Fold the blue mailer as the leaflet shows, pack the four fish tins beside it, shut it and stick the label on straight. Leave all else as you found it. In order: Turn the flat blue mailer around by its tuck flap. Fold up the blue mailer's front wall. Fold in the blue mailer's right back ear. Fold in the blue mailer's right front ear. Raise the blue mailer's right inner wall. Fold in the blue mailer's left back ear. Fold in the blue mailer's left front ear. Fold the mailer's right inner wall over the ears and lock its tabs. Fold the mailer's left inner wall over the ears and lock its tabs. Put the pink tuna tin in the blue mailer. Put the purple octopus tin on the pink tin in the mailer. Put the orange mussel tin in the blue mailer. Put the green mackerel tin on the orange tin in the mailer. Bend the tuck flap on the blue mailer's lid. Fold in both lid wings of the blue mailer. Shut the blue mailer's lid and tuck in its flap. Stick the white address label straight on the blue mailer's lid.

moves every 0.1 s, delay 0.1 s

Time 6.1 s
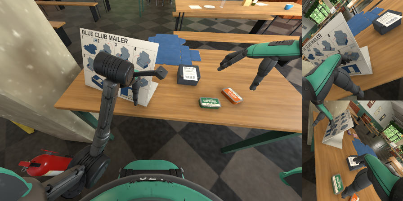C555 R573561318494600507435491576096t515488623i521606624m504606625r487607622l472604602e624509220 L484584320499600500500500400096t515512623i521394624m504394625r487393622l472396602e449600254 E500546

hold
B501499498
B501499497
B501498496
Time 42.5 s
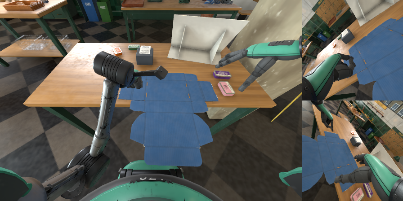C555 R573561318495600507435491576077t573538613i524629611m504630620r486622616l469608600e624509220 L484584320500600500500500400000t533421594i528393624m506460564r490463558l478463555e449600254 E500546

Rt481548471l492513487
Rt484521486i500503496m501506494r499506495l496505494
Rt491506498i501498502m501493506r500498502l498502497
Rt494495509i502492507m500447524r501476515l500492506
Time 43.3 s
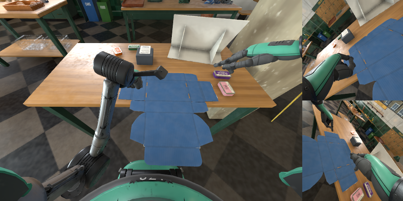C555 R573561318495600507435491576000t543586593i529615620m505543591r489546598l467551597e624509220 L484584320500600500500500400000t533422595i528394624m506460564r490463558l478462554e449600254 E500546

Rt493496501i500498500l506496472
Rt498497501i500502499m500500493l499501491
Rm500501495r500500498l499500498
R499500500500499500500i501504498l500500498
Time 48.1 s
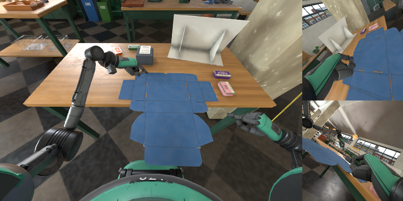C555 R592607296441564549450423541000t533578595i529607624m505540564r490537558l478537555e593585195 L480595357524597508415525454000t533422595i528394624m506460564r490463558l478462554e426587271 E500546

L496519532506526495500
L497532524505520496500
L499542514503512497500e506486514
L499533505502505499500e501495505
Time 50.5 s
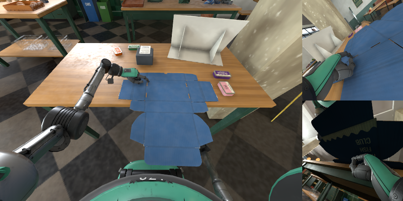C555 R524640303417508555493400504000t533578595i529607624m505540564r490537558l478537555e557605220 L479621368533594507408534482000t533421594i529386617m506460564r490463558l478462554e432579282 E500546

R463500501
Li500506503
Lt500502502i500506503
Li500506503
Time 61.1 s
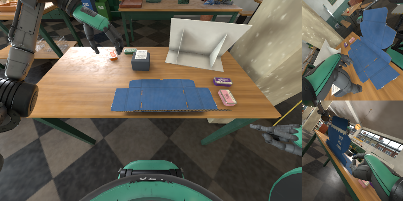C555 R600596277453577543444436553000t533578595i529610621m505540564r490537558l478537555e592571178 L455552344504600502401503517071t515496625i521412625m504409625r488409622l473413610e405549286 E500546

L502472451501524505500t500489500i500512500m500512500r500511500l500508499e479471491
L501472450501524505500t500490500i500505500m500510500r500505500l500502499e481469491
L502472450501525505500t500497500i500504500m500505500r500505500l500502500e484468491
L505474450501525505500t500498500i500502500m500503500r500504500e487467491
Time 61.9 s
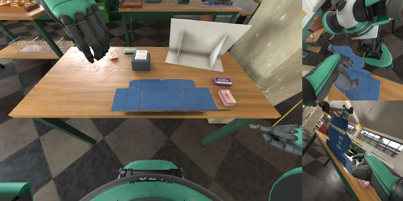C555 R600596277453577543444437553000t533578595i529610621m505540564r490537558l478537555e592571178 L461534306493599512434486574031t516474624i521430625m504427625r488425622l473423609e395525281 E500546

L540505459510523505500
L541506460510522505500i500498500
L541506460511522504500e530479516
L541506460511523504500e532475515
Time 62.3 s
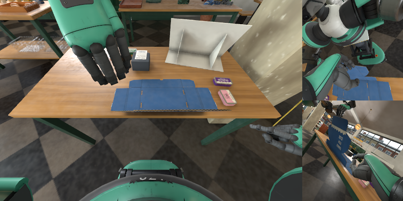C555 R600596277453577543444437553000t533578595i529610621m505540564r490537558l478537555e592571178 L477536290491595529462470587039t515480625i521426625m504426625r488425622l473423609e405520287 E500546

L541507461511522504500e541474515
L543509464510521504500e549480517
L545510471508518503500e554482514
L548513485505512502500e554490512
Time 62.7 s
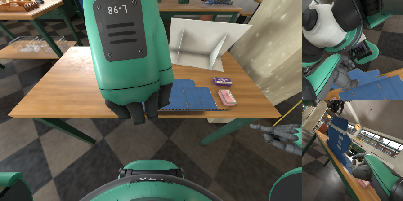C555 R600596277453577543444437553000t533578595i529610621m505540564r490537558l478537555e592571178 L494539276497589545491455589039t515480625i521426625m504426625r488425622l473423609e423510293 E500546

L547516498502506501500e543489506
L532522509e521491501
L513526515e503499500
L501528517
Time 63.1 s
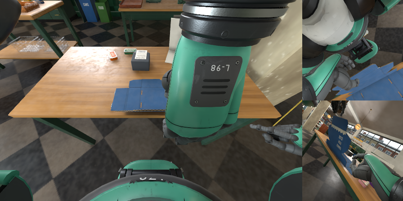C555 R600597277453577543444436553000t533578595i529610621m505540564r490537558l478537555e592571178 L509547276498588547499453588039t515480625i521426625m504426625r488425622l473423609e434508295 E500546

L498528516
L499518511
hold
hold
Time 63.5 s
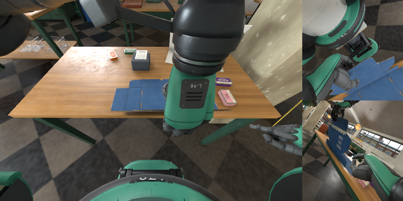C555 R600596277453577543444437553000t533578595i529610621m505540564r490537558l478537555e592571178 L509556281499588547498453588039t515480625i521426625m504426625r488425622l473423609e433512296 E500546

hold
hold
hold
hold
hold
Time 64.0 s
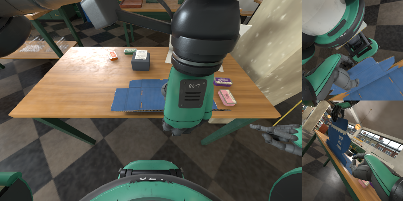C555 R600596277453577543444437553000t533578595i529610621m505540564r490537558l478537555e592571178 L509556281499588547498453588039t515480625i521426625m504426625r488425622l473423609e433512296 E500546

hold
Lt500494500i500504500m500505500r500506500l500504500
hold
L500500501t500494500i500504500m500505500r500506500l500504500
Lt500495500i500504500m500505500r500506500l500505500
Lt500495500i500504500m500505500r500506500
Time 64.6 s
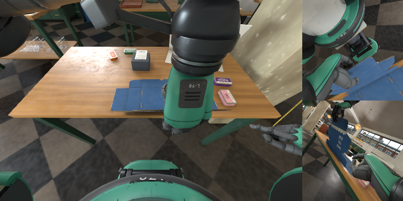C555 R600596277453577543444437553000t533578595i529610621m505540564r490537558l478537555e592571178 L509556282499588547498453588028t515474625i521430625m504431625r488431622l472427609e433512296 E500546

Lt500495500i500504500m500505500r500506500l500505500
Lt500495500i500504500m499505500r500506500l500505500
Lt500495500i500504500m499505500r500506500l500506500
Lt499495500i500504500m500505500r500506500l500506500
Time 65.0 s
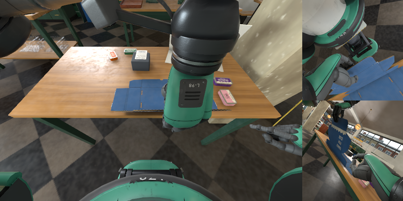C555 R600596277453577543444437553000t533578595i529610621m505540564r490537558l478537555e592571178 L509556282499588547498453588016t516468625i521435625m504438625r488439622l472434609e433512296 E500546

Lt499495500i500504500m500505500r500506500l500506500
Lt500495500i500504500m500505500r500506499l500506500
Lt500495500i500505500m500505500r500506499l500506500
Lt500494500i500505500m500505500l500506500
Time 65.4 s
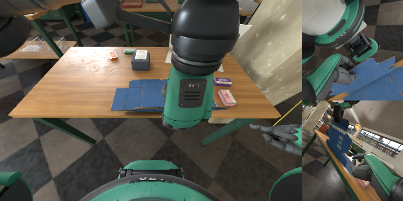C555 R600596277453577543444437553000t533578595i529610621m505540564r490537558l478537555e592571178 L509556282499588547498453588005t515462625i521440625m504444625r487446622l472442610e433512296 E500546

Lt500499499i500505500m500505500r500501500
Li500505500m500501500
Li500505500
Lt501491498i500502499m500503499r500502499l501504500
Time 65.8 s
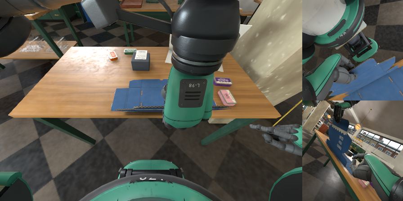C555 R600596277453577543444437553000t533578595i529610621m505540564r490537558l478537555e592571178 L509556282499588547499453588001t515463625i521446626m504447626r487447622l472447610e433512296 E500546

Lt502482495i499504497m501505498
Lt502475491i499508496m501507497r501503499
Lt503475490i499509496m501507496r501504499l501503499
Lt502477491m500508496
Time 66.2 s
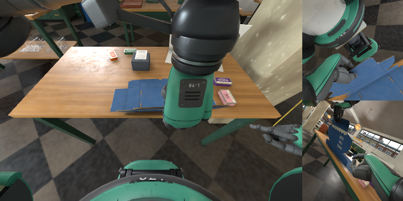C555 R600596277453577543444437553000t533578595i529610621m505540564r490537558l478537555e592571178 L509556282499588547499453588000t515460625i520446625m504447626r487448622l472449610e433512296 E500546

Lt502478491i500511495
Lr500503498
hold
hold
L515497498499491499500
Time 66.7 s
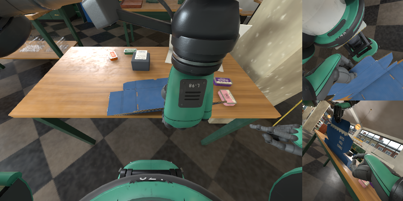C555 R600596277453577543444437553000t533578595i529610621m505540564r490537558l478537555e592571178 L509556282499588547499453588000t516459625i522446625m503448626r487449621l472450609e433512296 E500546

L529495496498482499500
L539495496496476499500
L539495498496475499500e529492498
L538495502496474498500e528492497
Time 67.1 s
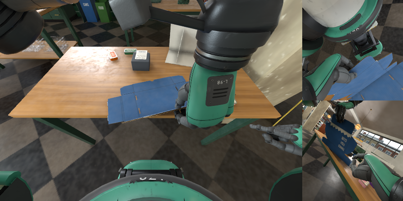C555 R600596277453577543444437553000t533578595i529610621m505540564r490537558l478537555e592571178 L518554281490589544481455587000t516459625i522446625m503448626r487449621l473450609e441511297 E500546

L537494506496473497500e525492496
L534494510496472497500e519493496
L531494514497472496500e515488494
L526495517497472496500e509485493
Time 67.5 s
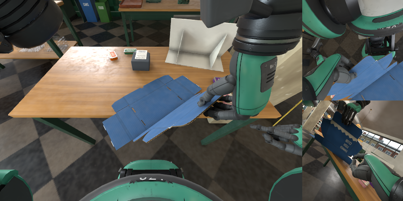C555 R600597277453577543444437553000t533578595i529610621m505540564r490537558l478537555e592571178 L533552283476592531446461575000t516459625i522446625m503448626r487449621l473451609e453506295 E500546

L522496519497472496500e506488494
L518495523498472496500t500478491m501508496r501502500l499500500e502492496
L514495527498472495500e499495498
L510495532498472495500
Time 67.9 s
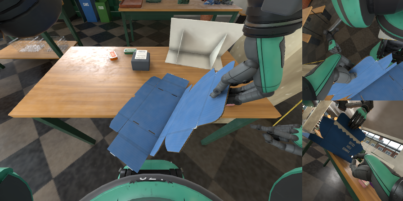C555 R600596277453577543444437553000t533578595i529610621m505540564r490537558l478537555e592571178 L542551291471594517420466550000t515459625i522446625m503448626r487449622l472450609e455502293 E500546

L506496535498472495500
L501496538499473495500
L497497539500473496500r500503499l501501500
L495497538500472496500
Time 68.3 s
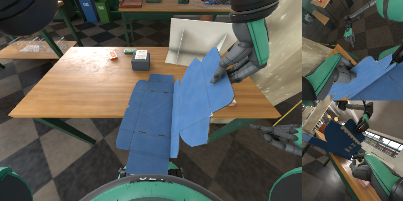C555 R600596277453577543444437553000t533578595i529610621m505540564r490537558l478537555e592571178 L544549304473596504405473517000t515460625i522446625m504448626r488449622l472450609e452502293 E500546

L494498537500472497500
L494498537500472498500
L494499537501472500500
L491499536501472500500
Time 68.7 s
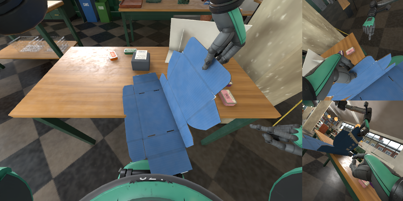C555 R600596277453577543444437553000t533578595i529610621m505540564r490537558l478537555e592571178 L542549317476597495404475484000t515460625i522446625m504448626r487450622l473451610e450502293 E500546

L488500535500472500500
L484499534500473500500e498493497
L481499532500473500500e495492496
L478499531501474500500e493492496
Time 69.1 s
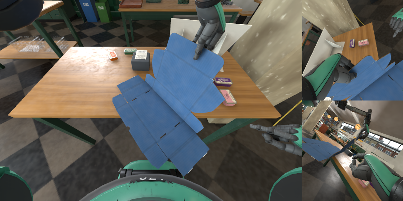C555 R600596277453577543444437553000t533578595i529610621m505540564r490537558l478537555e592571178 L537549333480597485420475446000t515459625i522446625m504448626r487450622l473451609e449499292 E500546

L476499529501474500500e492494497
L474500527500474500500e492494497
L472499526500474500500
L469500523500475500500
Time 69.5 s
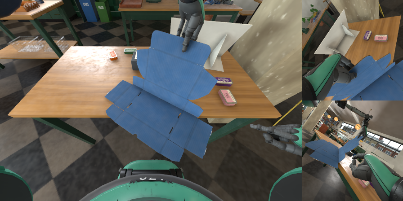C555 R600596277453577543444436553000t533578595i529610621m505540564r490537558l478537555e592571178 L527549344486597479445475420000t515460625i522446625m504448626r487450622l473451609e446497291 E500546

L468499520500475500500
L466499517500475500500
L465499514500475501500e487491494
L464500512500476501500e488490494
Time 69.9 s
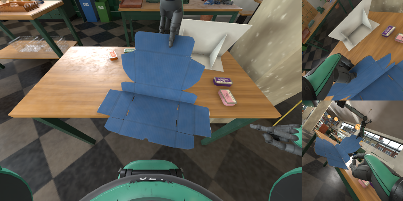C555 R600596277453577543444437553000t533578595i529610621m505540564r490537558l478537555e592571178 L514549351495597476475475406000t515459625i522446625m504448626r487450622l473451609e441495289 E500546

L466499510500477500500
L478500506500485500500
L491500503
hold
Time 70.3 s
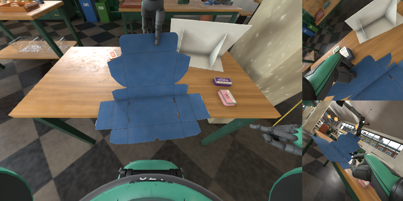C555 R600596277453577543444437553000t533578595i529610621m505540564r490537558l478537555e592571178 L503549355501597475501475403000t515459625i522446625m504448626r487450622l473451609e437493288 E500546

L501499500500500501500
hold
hold
hold
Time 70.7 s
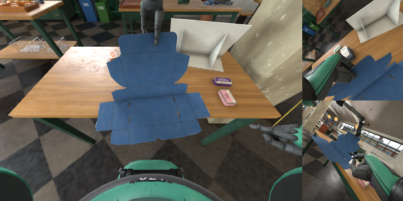C555 R600596277453577543444437553000t533578595i529610621m505540564r490537558l478537555e592571178 L503549355500597475501475403000t515459625i522446625m504448626r487450622l473451609e437493288 E500546

L502500500500504500500
L505500500500507500500
L506500500500509500500t499479491i498511496r501503499
L507499500500510500500
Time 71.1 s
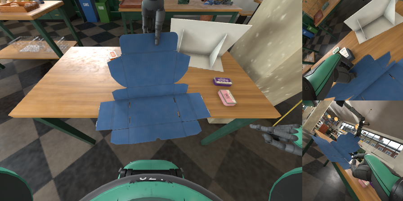C555 R600596277453577543444437553000t533578595i529610621m505540564r490537558l478537555e592571178 L505549355498597475493475403000t515459625i521446625m504448626r487450622l473451609e438494289 E500546

L506500500500510500500
L506500500500509500500
L504500500500506500500
hold
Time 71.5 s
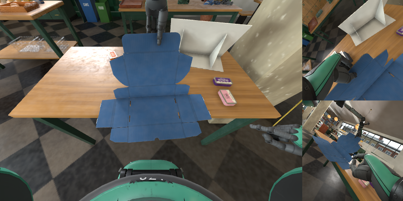C555 R600596277453577543444437553000t533578595i529610621m505540564r490537558l478537555e592571178 L507549355495597476482475405000t515459625i520445625m504448626r488451621l473451609e438495289 E500546

hold
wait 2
L502499500500503500500
L505499501500506500500
L507500501500507500500
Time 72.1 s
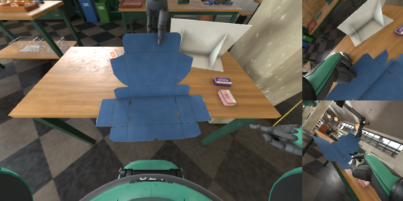C555 R600596277453577543444437553000t533578595i529610621m505540564r490537558l478537555e592571178 L507549355495597476480475405000t515459625i520445625m504448626r488451621l473451609e438496290 E500546

L506500500500507500500
L504500500i500513494
hold
hold
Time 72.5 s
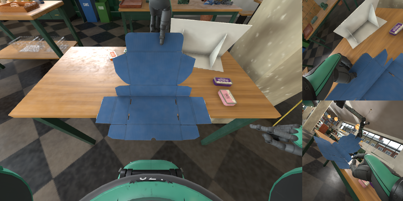C555 R600596277453577543444437553000t533578595i529610621m505540564r490537558l478537555e592571178 L509549355493597476472475407000t515459625i520445625m504449626r488452621l473451609e439497291 E500546

Li500513495m501508496r499500500
hold
Lt499490496i500507498m500504498r500499500
Lt499500500i499500500m499500500r501500500
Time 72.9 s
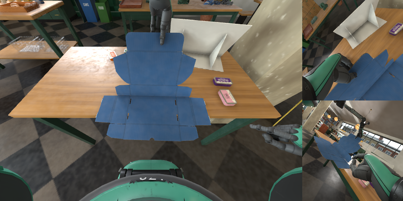C555 R600596277453577543444437553000t533578595i529610621m505540564r490537558l478537555e592571178 L510549356493597476472475407000t516459625i521445625m504449626r487451621l473451609e439497291 E500546

Lt500501500i499499500m500499500r501499500l500499500
Lt500501500i499498500m500498500r500498500l500498500
Lt500501499i500498499m500498499r500497500l500497500
Lt499502500i500497500m500497500r500497500l500496500
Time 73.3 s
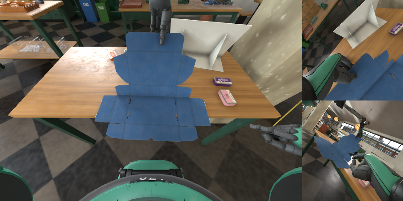C555 R600596277453577543444437553000t533578595i529610621m505540564r490537558l478537555e592571178 L510549356493597476472475407002t516462625i520443625m503446626r488449621l473449609e439497291 E500546

Lt499508500i500492500m500490500r500492499l500489500
Lt499513500i500487500m501486500r500487500l499482500
Lt500516500i500484500m501486500r500483500l500483500
Lt500517500i501482500m500484500r500482501l499485501
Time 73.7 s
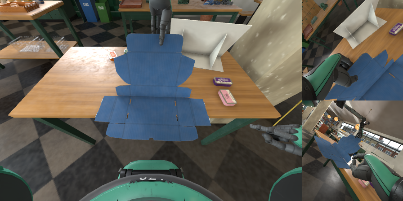C555 R600596277453577543444437553000t533578595i529610621m505540564r490537558l478537555e592571178 L510549356493597476472475407022t515471625i520432625m504435625r488439621l472435610e439497291 E500546

Lm500488500l500487500
Li500495500r500490500l500490499
Li500501500
Li500503500
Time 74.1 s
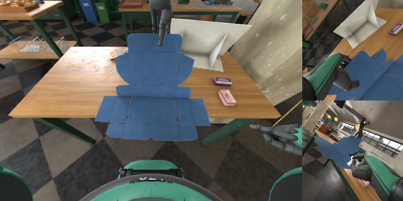C555 R600596277453577543444437553000t533578595i529610621m505540564r490537558l478537555e592571178 L510549356493597476472475407050t515485625i521418625m504421626r488421621l472419609e439497291 E500546

hold
hold
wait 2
L500487499e502494496
L499465499e506488493
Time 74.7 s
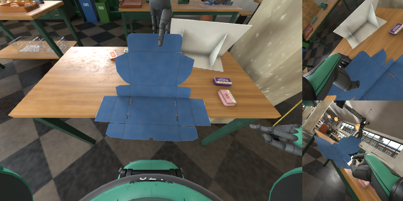C555 R600596277453577543444437553000t533578595i529610621m505540564r490537558l478537555e592571178 L510549356493597476472475407050t515486625i521420625m504421626r488420621l472418609e439497291 E500546

L494451492502502499500e496481488
L486451480505506498500
L476463467508509497500
L468476458511511496500
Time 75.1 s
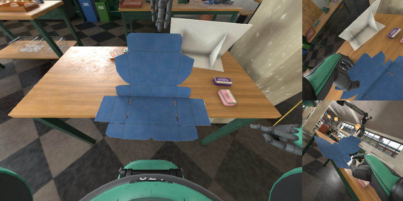C555 R600596277453577543444436553000t533578595i529610621m505540564r490537558l478537555e592571178 L506531351494598481467480408050t515485625i521421625m504421626r488420621l472418609e431488284 E500546

L465486453511513495500
L464490450511514494500e431502464
L472493460509511495500
L485497478
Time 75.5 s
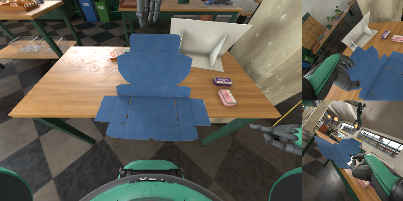C555 R600596277453577543444436553000t533578595i529610621m505540564r490537558l478537555e592571178 L493526333499600498451498413050t515485625i521421625m504421626r488420621l472418609e405488271 E500546

hold
L501501501
hold
B499500500
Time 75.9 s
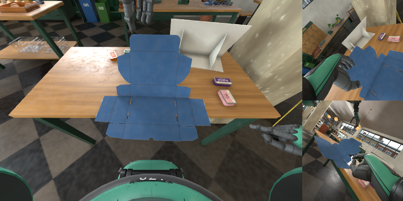C555 R600597277453577543444437553000t533578595i529610621m505540564r490537558l478537555e592571178 L491526330500600500449500414050t515485625i521421625m504421626r488420621l472418609e403489270 E500546

B491499500
B476498499
B460496499
B450495499
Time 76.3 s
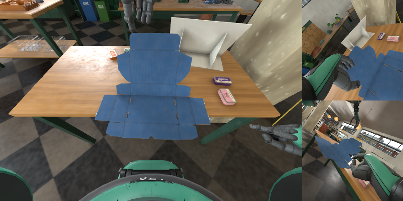C555 R600597276453578542444437554000t533578595i529610621m505540564r490537558l478537555e593571173 L491526330500600499449499414050t515485625i521421625m504421626r488420621l472418609e404489265 E500546

B450494499
B458496499
B473497499
hold
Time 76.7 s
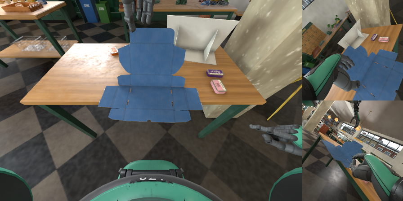C554 R600597277453577544444436553000t533578595i529610621m505540564r490537558l478537555e592572179 L491525330500600501449500414050t515485625i521421625m504421626r488420621l472418609e403489271 E500546

hold
hold
hold
hold
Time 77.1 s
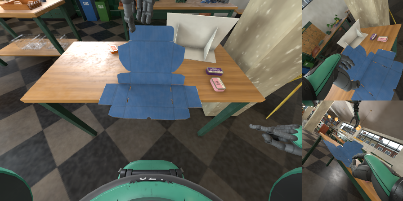C555 R600597277453577543444437554000t533578595i529610621m505540564r490537558l478537555e592571177 L491526330500600499449500414050t515485625i521421625m504421626r488420621l472418609e404489269 E500546

hold
hold
hold
hold
